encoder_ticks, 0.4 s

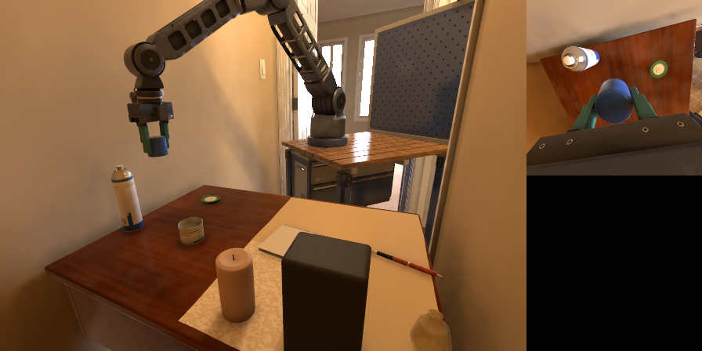R joints -26 42 -4 81 -1 56 68, 920 245 238, 4 -5 -100, -70 -71 0, 54. Camera 855 1004 361, -30 -90 -31, -94 33 -5
1752,2527,2004,2964,2035,2688,2827,54

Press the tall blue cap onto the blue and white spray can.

1787,2631,2006,2748,2041,2796,2795,52
